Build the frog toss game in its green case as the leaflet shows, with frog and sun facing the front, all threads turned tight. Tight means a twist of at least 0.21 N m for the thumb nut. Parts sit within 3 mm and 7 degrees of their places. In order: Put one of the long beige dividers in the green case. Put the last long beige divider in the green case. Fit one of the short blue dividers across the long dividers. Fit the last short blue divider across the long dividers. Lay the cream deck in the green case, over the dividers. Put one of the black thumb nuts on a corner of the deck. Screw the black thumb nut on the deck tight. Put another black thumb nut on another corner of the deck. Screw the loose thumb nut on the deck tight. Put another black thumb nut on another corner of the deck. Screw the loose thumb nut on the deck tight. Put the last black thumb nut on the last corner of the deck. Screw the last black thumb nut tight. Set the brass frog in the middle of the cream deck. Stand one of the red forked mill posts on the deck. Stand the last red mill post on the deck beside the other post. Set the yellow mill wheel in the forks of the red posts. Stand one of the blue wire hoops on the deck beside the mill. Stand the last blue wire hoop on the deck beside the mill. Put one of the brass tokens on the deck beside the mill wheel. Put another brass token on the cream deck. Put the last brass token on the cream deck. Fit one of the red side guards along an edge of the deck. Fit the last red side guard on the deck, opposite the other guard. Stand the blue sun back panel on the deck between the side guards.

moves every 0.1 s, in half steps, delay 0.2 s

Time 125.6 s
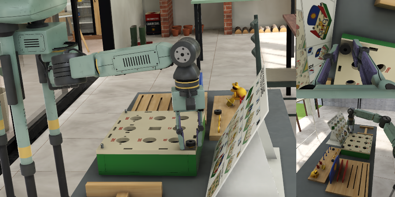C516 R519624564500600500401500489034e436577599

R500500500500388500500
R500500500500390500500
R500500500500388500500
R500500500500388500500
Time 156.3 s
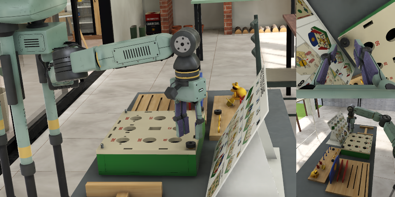C516 R520618566500600500425500566042e437574600

R531498554500464500500
R533502557500462500500
R531504554500462500500
R530504550500462500500
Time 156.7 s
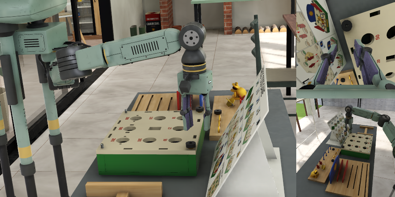C516 R526616576500600500409500542042e440573601

R531504549500462500500
R531506549500462500500
R530506550500462500500
R530506550500464500500
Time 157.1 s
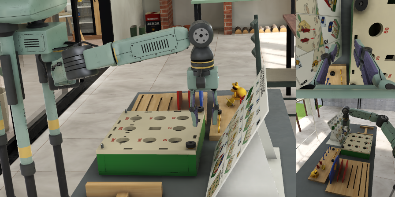C516 R532617587500600500401500516042e444573602

R530504552500462500500
R531504549500462500500
R529504548500462500500
R529506548500464500500
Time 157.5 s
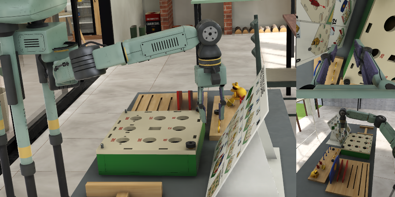C516 R539618598500600499401500488042e449574604

R530506550500464500500
R533504553502462499500
R534504555502462499500
R533508557500462500500
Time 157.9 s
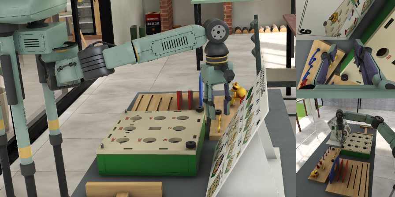C516 R545619608500600499408500462042e455575607

R534510559500462500500
R533512557500462500500
R531514549500462500500
R525518541500462500500
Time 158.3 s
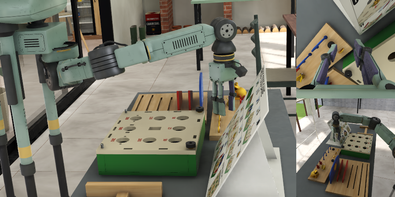C516 R552621621500600500422500438042e463576611

R519522533500464500500
R516524526500464500500
R514524520500464500500
R508528514500462500500
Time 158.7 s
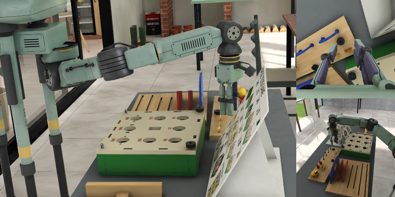C516 R557625629500600500442500419042e469578614

R504532509500464500500
R502532504500474500500
R501528502502484499500
R500520500
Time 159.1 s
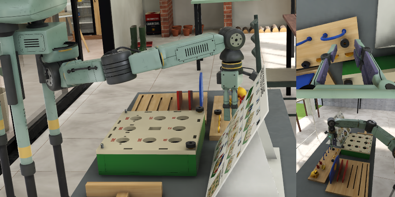C516 R559631632499600500465499406042e471582615

R500508500500498500500
hold
hold
R498514501500502500500
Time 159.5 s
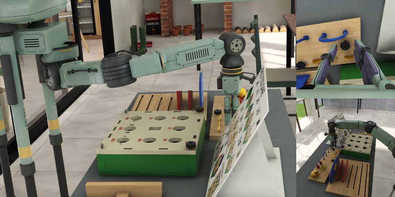C516 R559635632500600500470500405042e471584615

R499526503500504500500
R498530501
R500522500
R500514500
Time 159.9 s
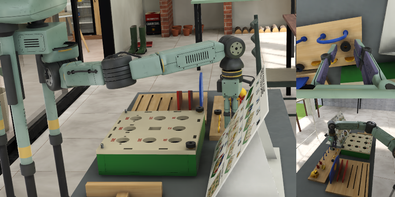C516 R559637632500600500468500405042e471585614

hold
R500500500
R500498500499500498460
R500500500499500498460
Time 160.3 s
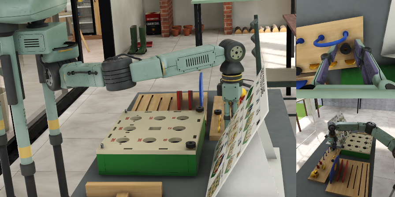C516 R559640632499600500468500405042e471587614

R500500500500500500460
R500500500501500502464
hold
hold
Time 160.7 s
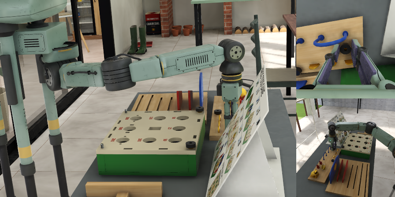C516 R559640632500600500468500405026e471586614

hold
hold
hold
hold
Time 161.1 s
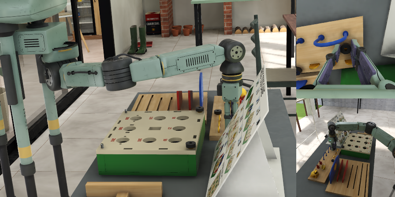C516 R559640632499600500468500405025e471586614

R500482500
R500462500
R500452500
R500454500
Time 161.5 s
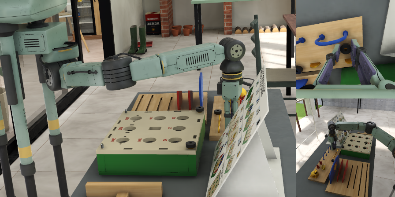C516 R559638632500600500468500405025e471586614

R500470500
hold
hold
hold
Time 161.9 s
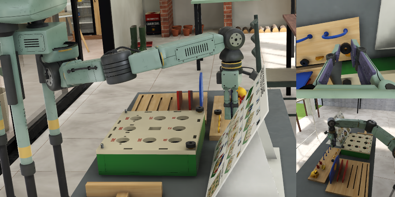C516 R559630632500600500468500405025e471581615

R495486498499492498500
R485472491499484498500
R455464474500474500500
R425468457501470502500
R407476446501466502500e413502445
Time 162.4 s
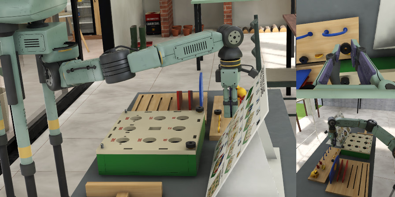C516 R558627631500600499473500404025e470580614

R401484442501466502500e408506448
R402490444501466502500e402500455
R399490443501466502500e396478466
R399488443501464502500e395478473
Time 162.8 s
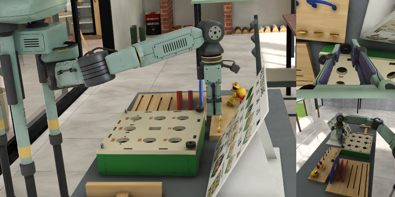C516 R540622621501600499496499400025e453579604

R399488443501464502500
R401490442501464502500
R402490444501466502500e399492491
R401490442501466502500e397480501
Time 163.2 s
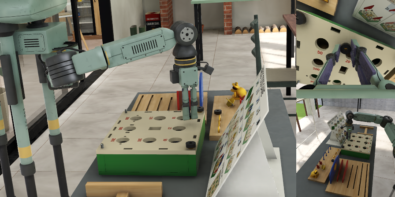C516 R519620609501600500522499402025e431576598

R402488444501466502500
R401490442501466502500
R401490442499464503500e406486517
R402490444498464501500e411484521
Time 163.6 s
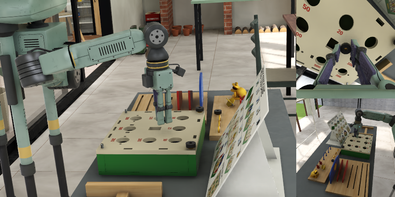C516 R498617597501600500546500411025e409575597

R400488445500464500500e413496522
R401488442500466500500e419496526
R403492443499468503500e426486532
R407502446499466503500e436498527
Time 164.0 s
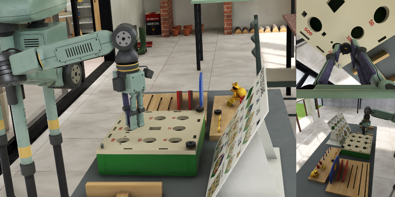C516 R477615585501600500567499426025e390574600

R417514454501466502500
R449526471501474502500
R478530486498482501500
R497520497498490501500
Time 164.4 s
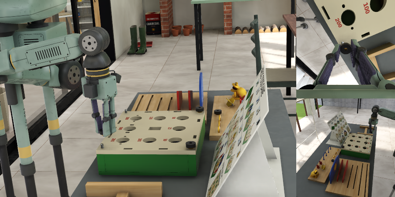C516 R458615574500600500583500444025e376575606

R500506500
hold
hold
R504502505500492500500e500486504
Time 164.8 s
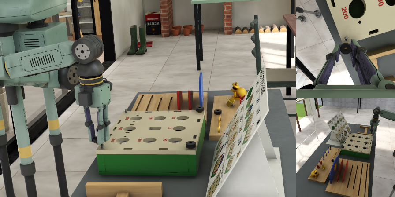C516 R455619572500600500587500452025e373578606

R507502510500484500500e500472509
R507502515500476500500e501480506
R508504516500474500500
R508506512502480499500
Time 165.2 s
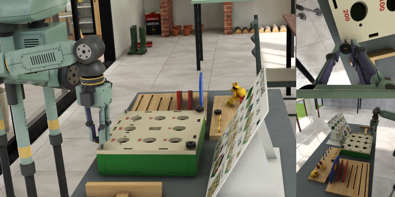C516 R456620574500600500591500458025e373575607

R505506506502490499500
R502510504
R501514502
R500514500
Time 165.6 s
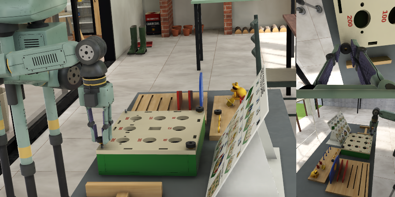C516 R457621576500600500595500470025e374575607

R500514500
R500510500
hold
hold
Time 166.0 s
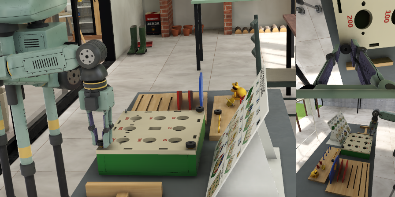C516 R457624576500600500595500469025e373577607

R500504500500544500500
R500504500500588500500
R500504500500610500500
R500504500500612500500
R500504500500612500500
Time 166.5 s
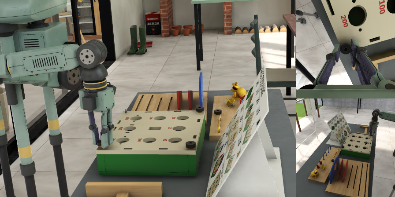C516 R457624576500600500587500451025e373574607

R500504500500612500500e501482506
R500504500500612500500e499494503
R500504500500612500500
R500504500500612500500e500500500
